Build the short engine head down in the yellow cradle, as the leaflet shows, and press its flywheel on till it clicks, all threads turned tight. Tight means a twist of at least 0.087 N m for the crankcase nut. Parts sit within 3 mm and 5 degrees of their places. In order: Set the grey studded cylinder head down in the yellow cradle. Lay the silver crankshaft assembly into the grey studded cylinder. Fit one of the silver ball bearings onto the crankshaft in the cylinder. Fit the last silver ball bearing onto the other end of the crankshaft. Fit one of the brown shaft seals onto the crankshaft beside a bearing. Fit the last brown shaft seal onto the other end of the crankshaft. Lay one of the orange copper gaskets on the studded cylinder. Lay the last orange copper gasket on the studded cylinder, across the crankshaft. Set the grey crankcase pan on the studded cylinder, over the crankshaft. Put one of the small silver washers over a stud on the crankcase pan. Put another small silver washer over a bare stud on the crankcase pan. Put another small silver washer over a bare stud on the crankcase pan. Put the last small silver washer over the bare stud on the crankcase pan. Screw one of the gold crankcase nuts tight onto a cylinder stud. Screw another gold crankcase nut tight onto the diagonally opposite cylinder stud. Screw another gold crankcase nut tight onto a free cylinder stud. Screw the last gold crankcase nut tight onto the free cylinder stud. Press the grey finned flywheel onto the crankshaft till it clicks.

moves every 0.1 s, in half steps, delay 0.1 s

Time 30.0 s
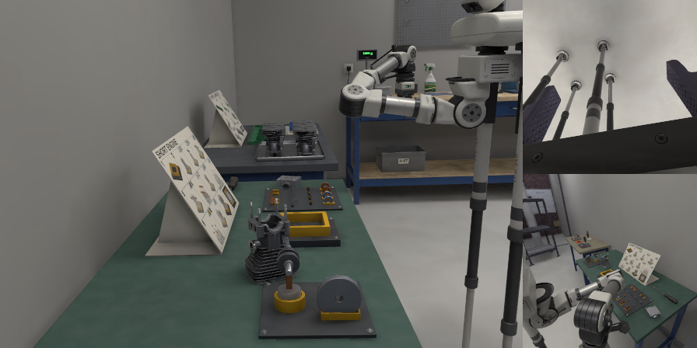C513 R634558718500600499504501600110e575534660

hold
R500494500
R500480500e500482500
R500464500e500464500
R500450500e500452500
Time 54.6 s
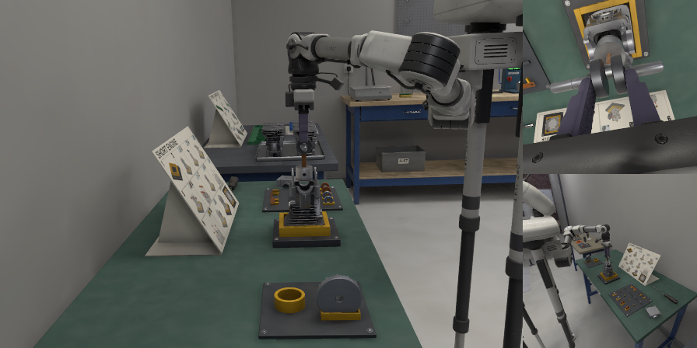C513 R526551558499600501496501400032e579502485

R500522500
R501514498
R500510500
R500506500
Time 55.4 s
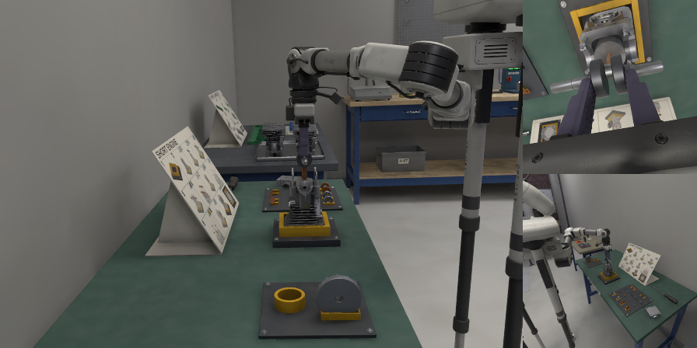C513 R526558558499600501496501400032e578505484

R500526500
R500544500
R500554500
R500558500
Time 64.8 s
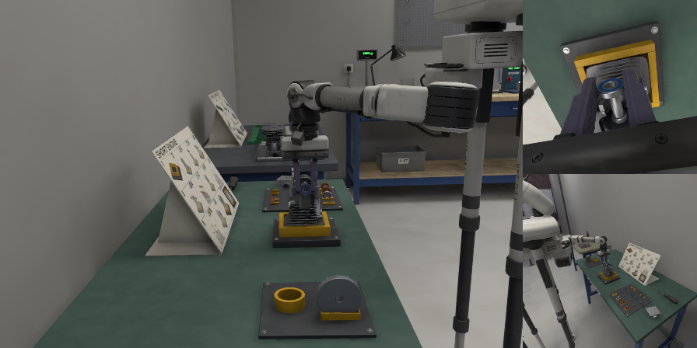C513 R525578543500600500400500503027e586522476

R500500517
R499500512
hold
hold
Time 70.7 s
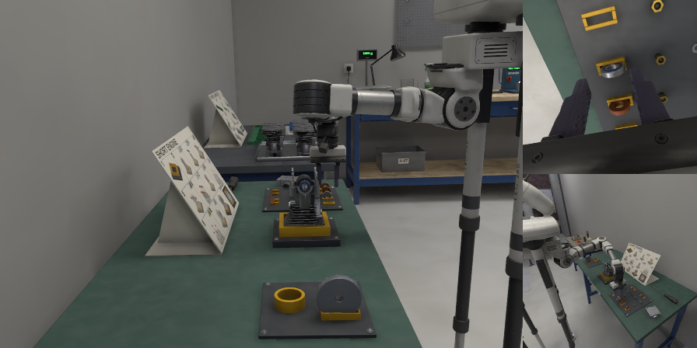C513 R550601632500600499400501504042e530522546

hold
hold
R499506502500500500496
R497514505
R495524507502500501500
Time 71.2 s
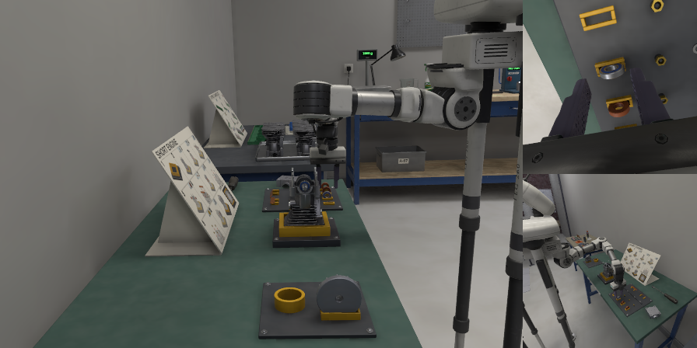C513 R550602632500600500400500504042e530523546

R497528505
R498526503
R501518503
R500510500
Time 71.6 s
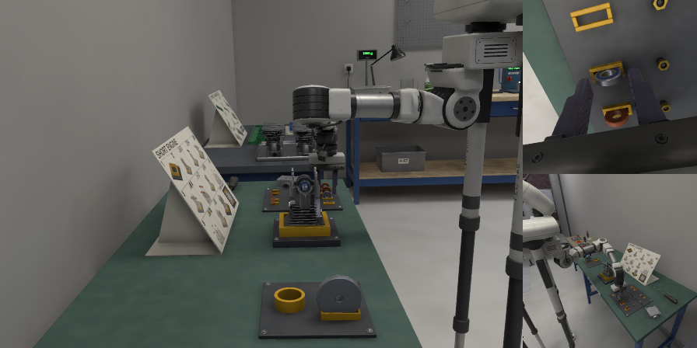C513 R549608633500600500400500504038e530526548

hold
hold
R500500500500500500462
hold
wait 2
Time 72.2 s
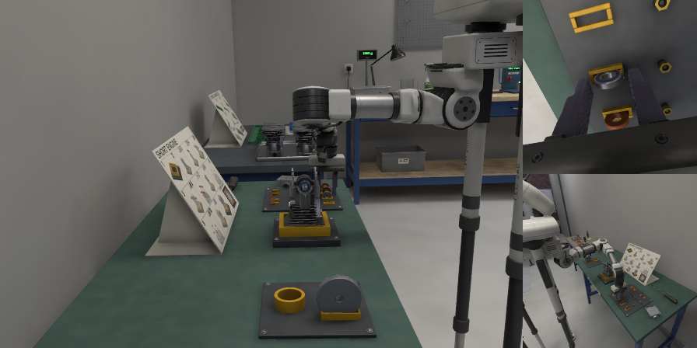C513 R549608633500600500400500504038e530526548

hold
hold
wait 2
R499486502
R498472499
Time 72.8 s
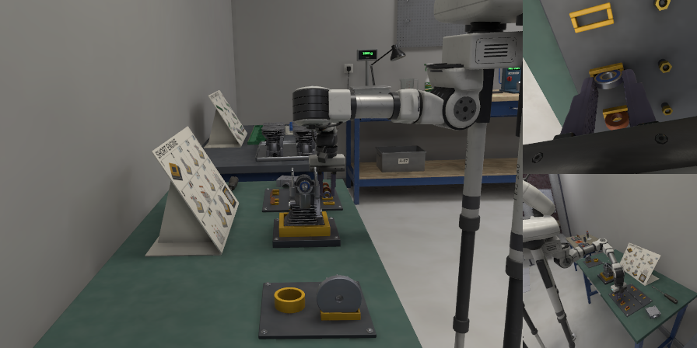C513 R549608633500600500400500504027e530526548

R491452482
R483440461
R468438437
R457446417
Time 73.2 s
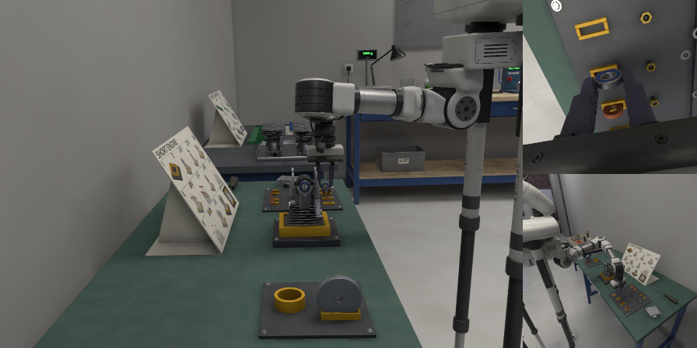C513 R547598628500600501400500504027e531521543

R452450407
R454450405
R452450407
R452452407e553484412
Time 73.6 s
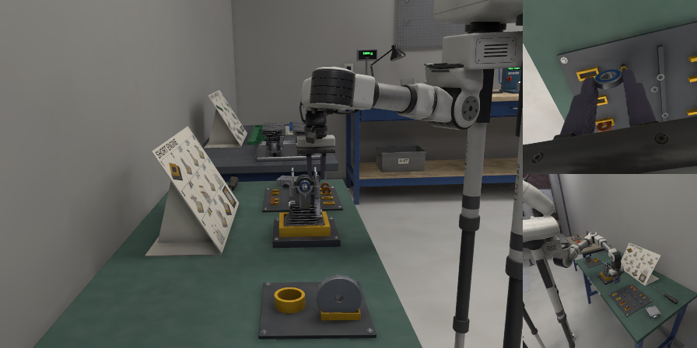C513 R536586607500600501400500504027e541513518

R452454407497500501500
R457456407
R465468410
R476484418
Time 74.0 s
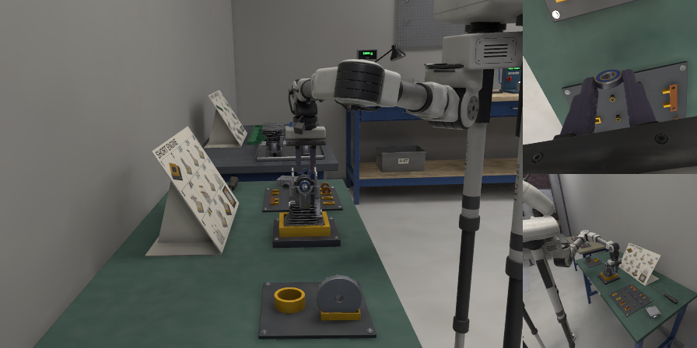C513 R529578591500600500400500504027e550511506

R487498438
R495502458
R498502479
hold
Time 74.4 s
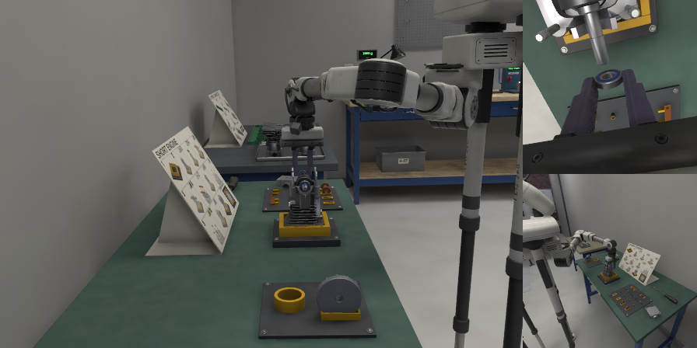C513 R526578579500600500400500504027e559511495

hold
hold
hold
R502502494
R503502488
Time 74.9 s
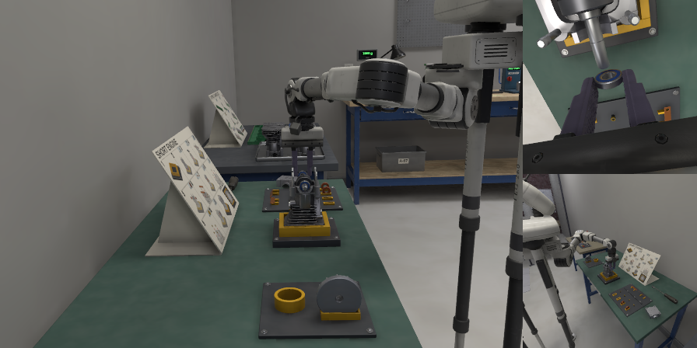C513 R526578579500600500400500504027e559511495

R501502484
R500500483
R499500480
R500500476
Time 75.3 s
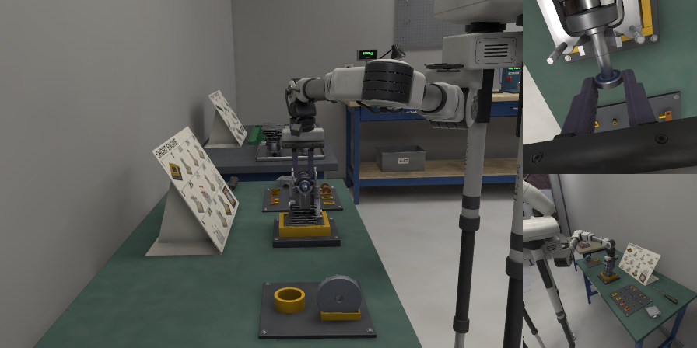C513 R526578576500600500400500504027e561511493

R499500473
R500500476
hold
hold
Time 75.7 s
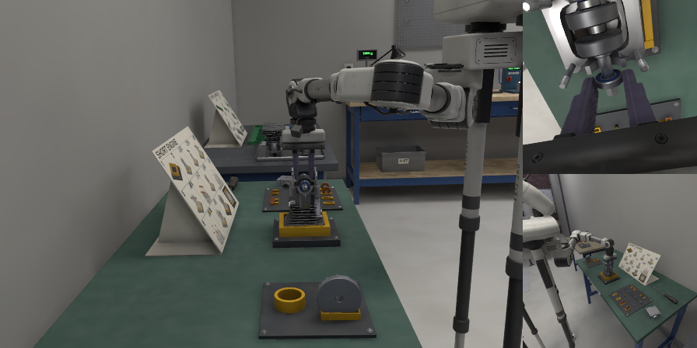C513 R526578571500600500400500504027e565512490

R500502500
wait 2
R500500500500500500510
R500500500500500500507
hold
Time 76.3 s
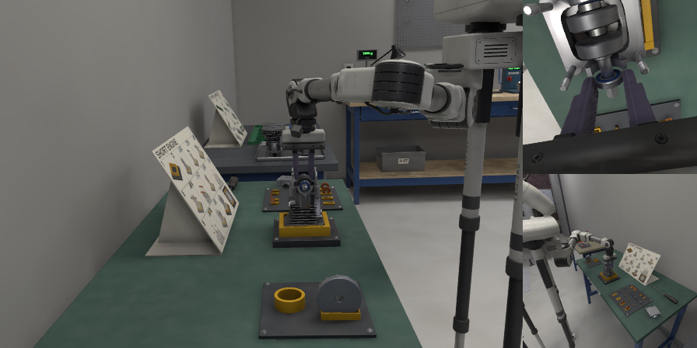C513 R526578571500600500400500504027e566512490

hold
R501500503
R500500507
R501498513
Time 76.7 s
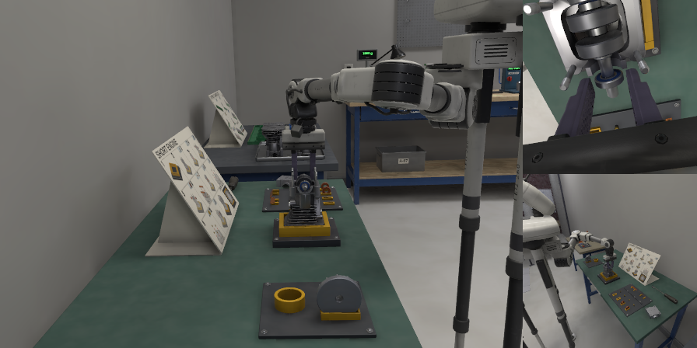C513 R526578571500600500400500504034e566512490

R500498514
R501498513
hold
hold
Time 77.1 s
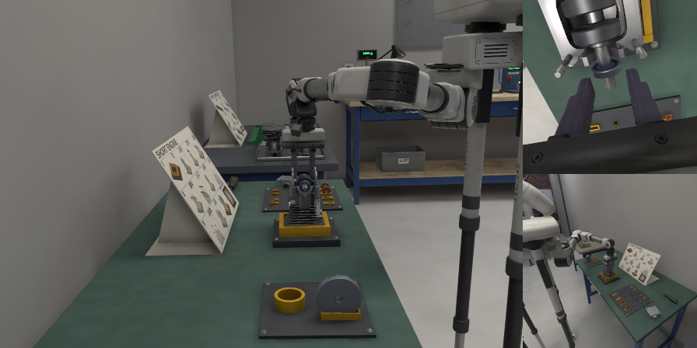C513 R526578574500600500400500504034e564511491

hold
R500500500500502500481
hold
hold
hold
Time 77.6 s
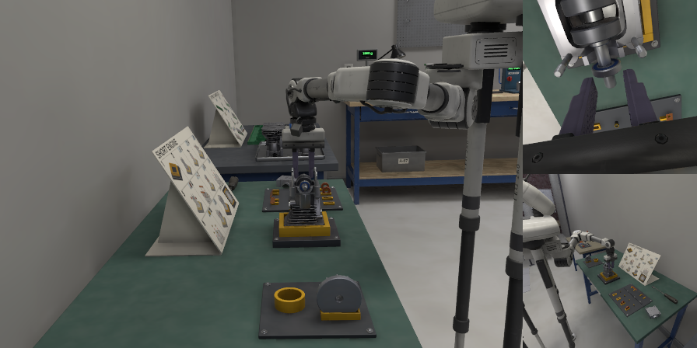C513 R526578574500600500400500505022e564511492

hold
hold
R499500494
R499500484
R500500476
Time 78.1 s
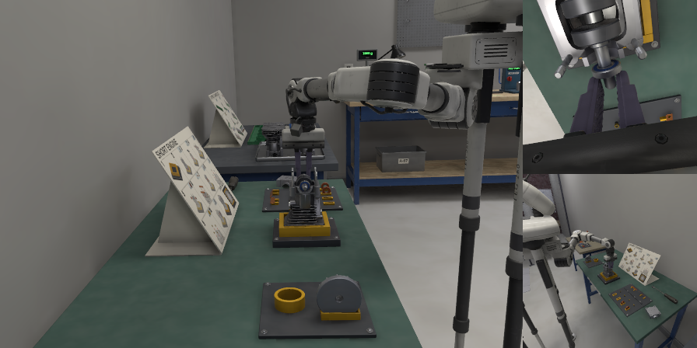C513 R526578573500600500400500505015e564511491

R499500473
R499500480
R498500489
hold
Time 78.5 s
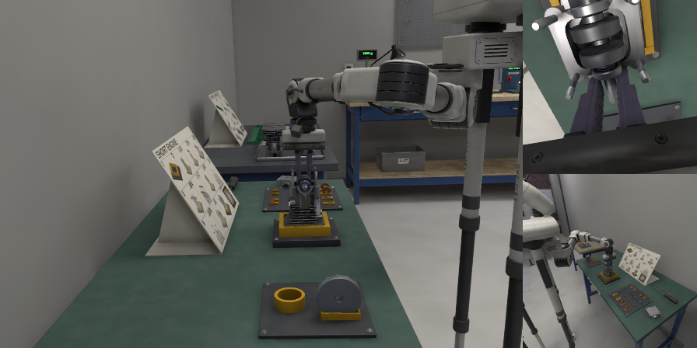C513 R526578568500600500400500505015e567512488

hold
hold
R502494508
R501482516
R501454516
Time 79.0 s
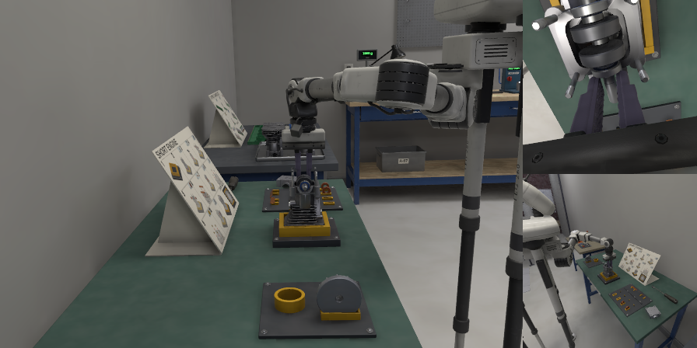C513 R526577569500600500400500505015e567512489

R504434515501498498527
R512444540
R523474569500500500500
R529508592
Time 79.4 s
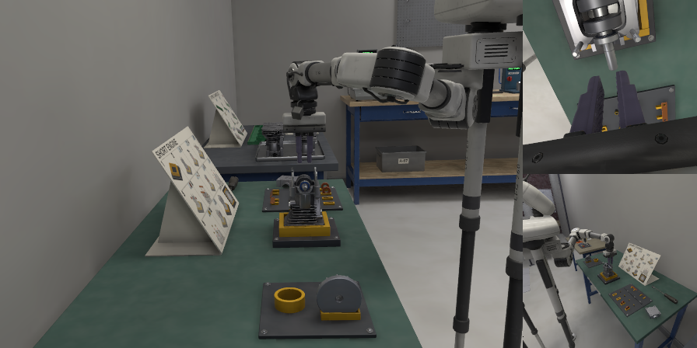C513 R528566575500600500400500504019e566506491

R533532598
R534542599
R534544599
R531544599
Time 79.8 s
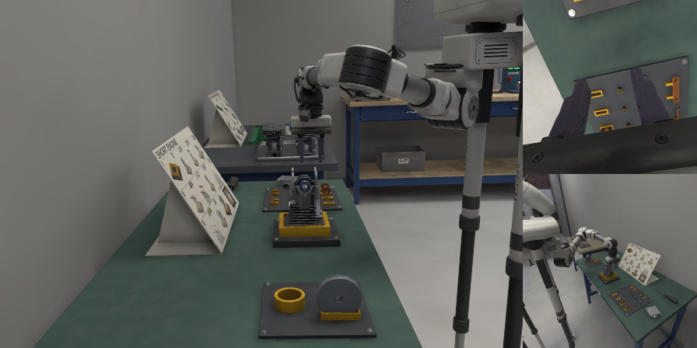C513 R535573597500600500400500505042e549505509

R531544599
R531542599
R533542598e449526596
R533544598503500499500e455530600
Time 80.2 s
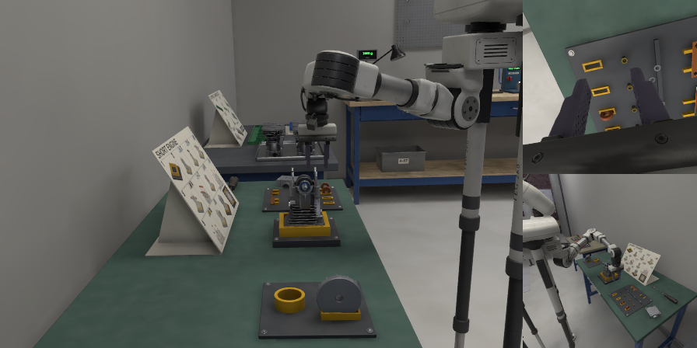C513 R541582617500600499400500504042e538508529

R533544598
R533542598
R533544598
R528550582
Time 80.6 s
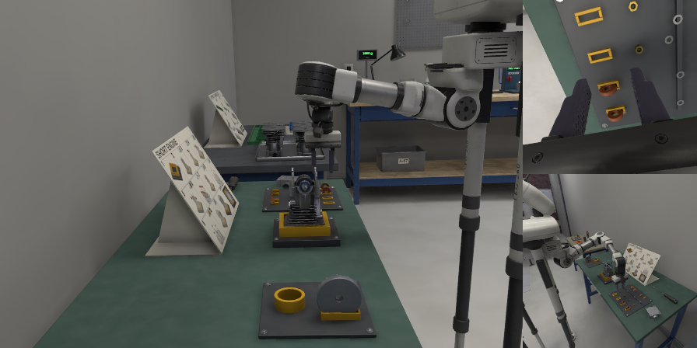C513 R547590635500600500400500504042e532512545

R522552564
R512546535
R504534515
R499518502
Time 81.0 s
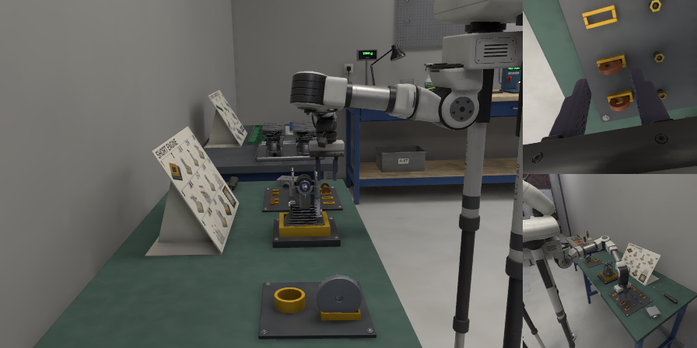C513 R551600646500600500400500504042e530518561

hold
hold
hold
R499506497500500500496
R498514492
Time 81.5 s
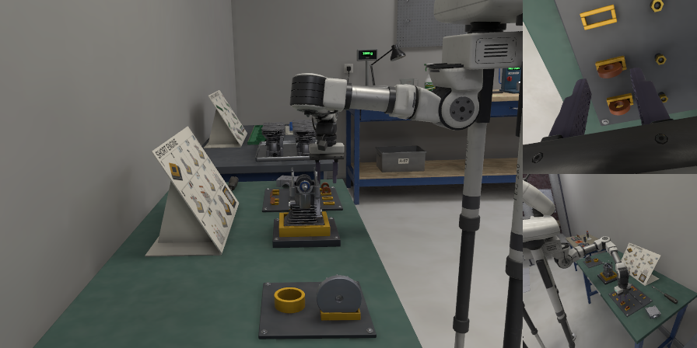C513 R551601646500600500400500504042e530519561

R500524490500498500500
R500530490
R499528494
R499518497
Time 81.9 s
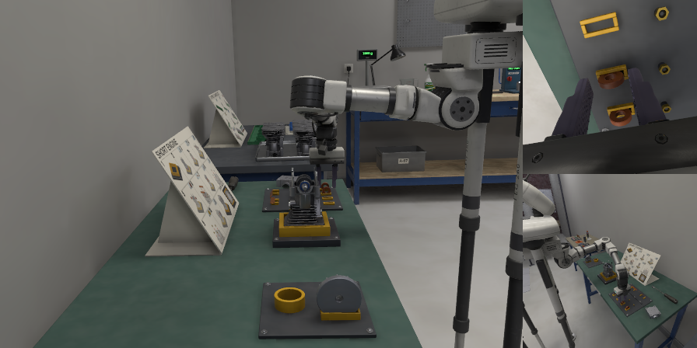C513 R551606644500600500400500504038e529521560

R500510500
hold
hold
R500498500500500500462
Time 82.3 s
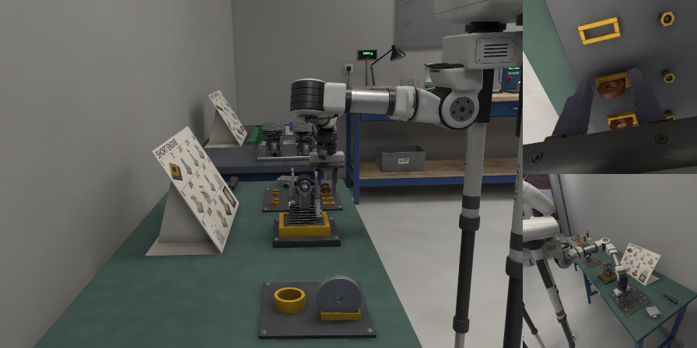C513 R551608644500600500400500504038e529522560

hold
hold
hold
hold
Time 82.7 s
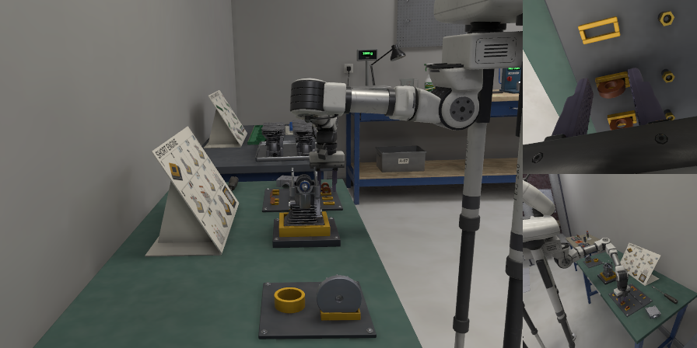C513 R551608644500600500400500504034e529522560

hold
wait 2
R500488500
R499474497
R495452482
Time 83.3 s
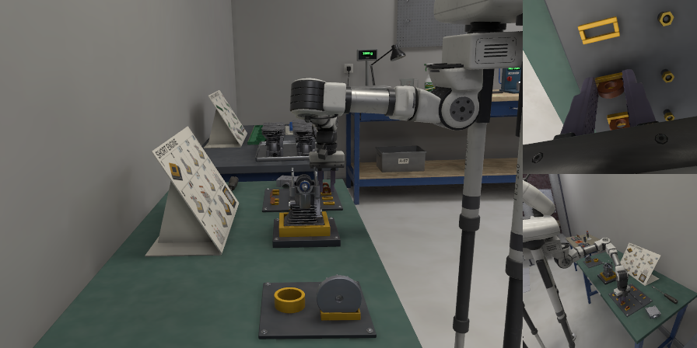C513 R551607644500600500400500504027e529521560

R490438462
R484434435
R478440415
R476446404
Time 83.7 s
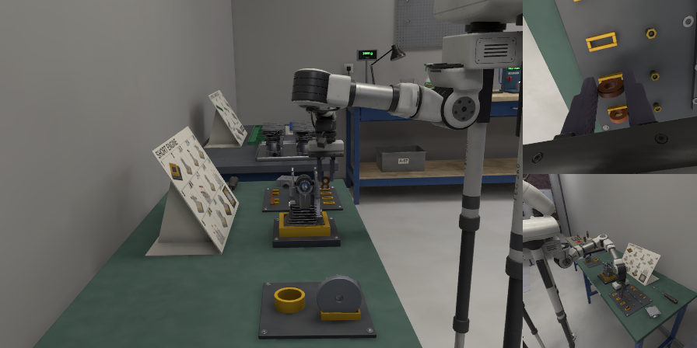C513 R549596637500600501400500504027e531515551

R476446401
R476446401
R475446403
R475446403
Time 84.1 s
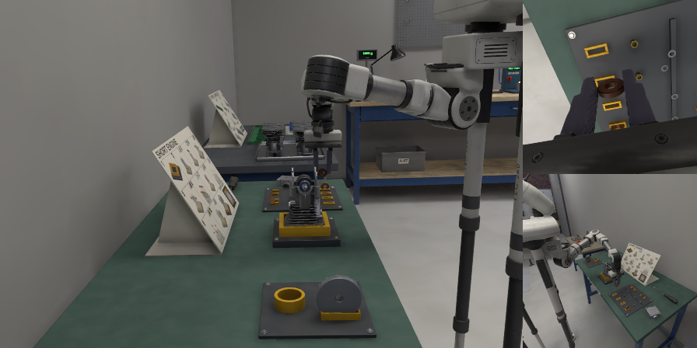C513 R544585617500600501400500504027e538508528

R475444403e561486404
R476444404
R476446404
R475446403
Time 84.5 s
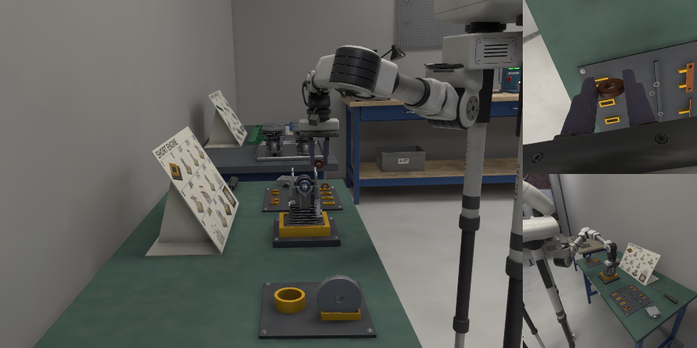C513 R539574598500600501400500504027e550504508

R476448401
R474454400
R474464397
R471478393
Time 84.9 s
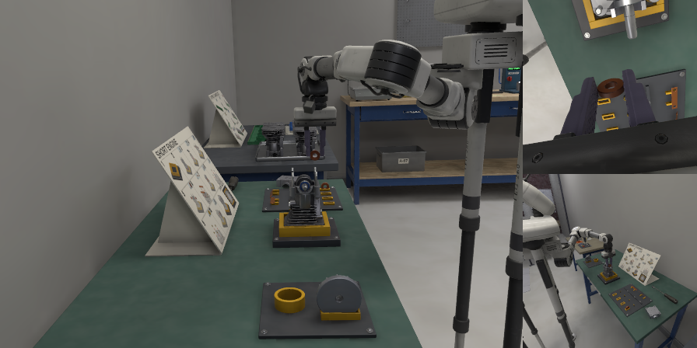C513 R534563578500600501400500504027e566503492

R472492389497500501500
R472500389
R473506391
R477526406498500499500
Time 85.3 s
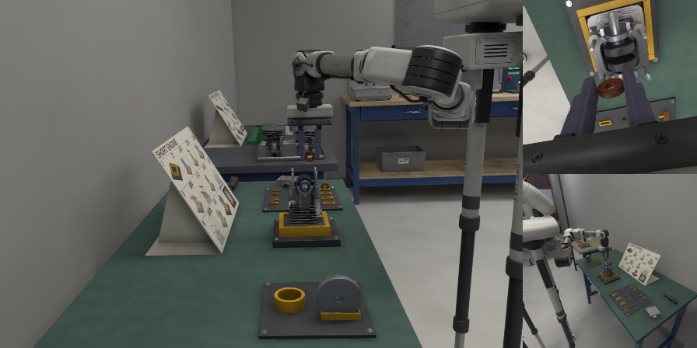C513 R528560553500600501400500504027e584508480

R482552427
R488568460
R496570485
R498556499
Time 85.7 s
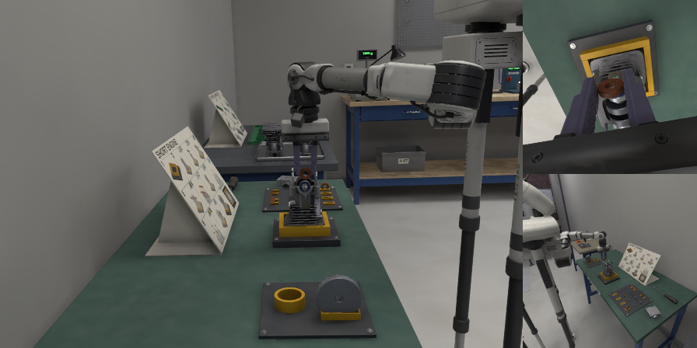C513 R525569540500600501400500504027e589514477

R500538500
R500520500
hold
hold
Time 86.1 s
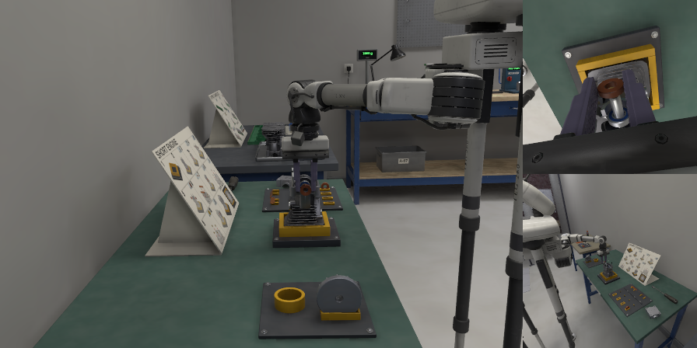C513 R525578540500600500400500504027e588518476

hold
R500498507
R498498513502500501500
R498500518
R500500517
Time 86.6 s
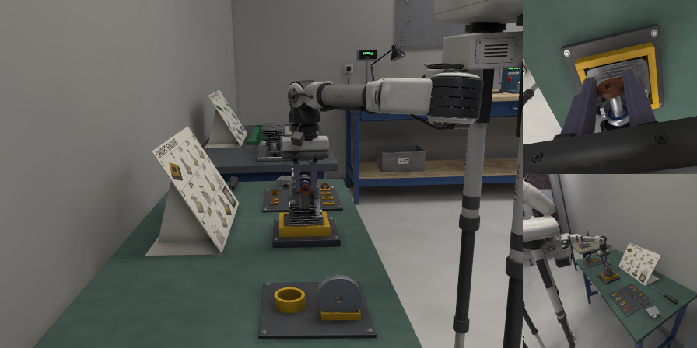C513 R525578541500600500400500504027e588518476

R502500518
R501500520
R500502514
hold
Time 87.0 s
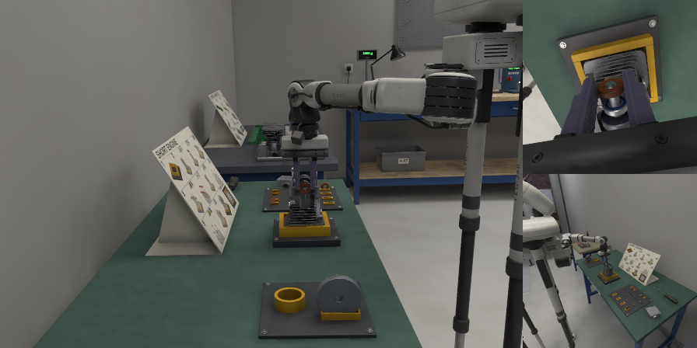C513 R525578545500600501400500504027e585518477

hold
hold
R500500500500500500510
R500500500500500500507
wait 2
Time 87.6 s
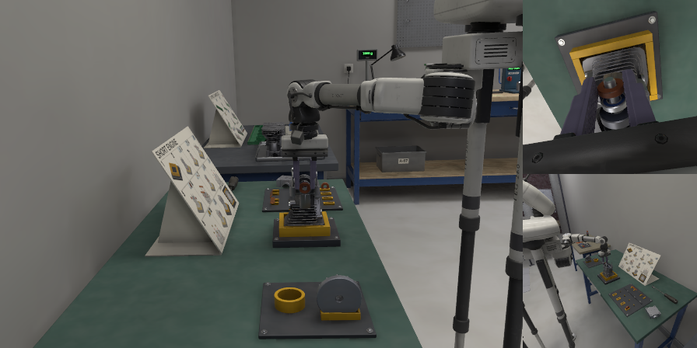C513 R525578546500600501400500504027e585518477

hold
hold
R499500497
R500500493
R501500488
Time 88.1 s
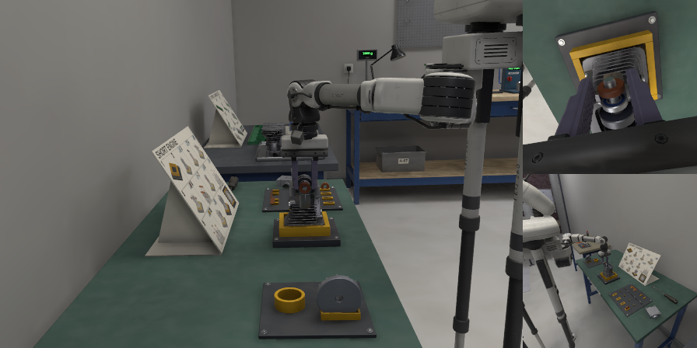C513 R525578546500600501400500504034e585518477

R499500487498500499500
R500500490
hold
hold
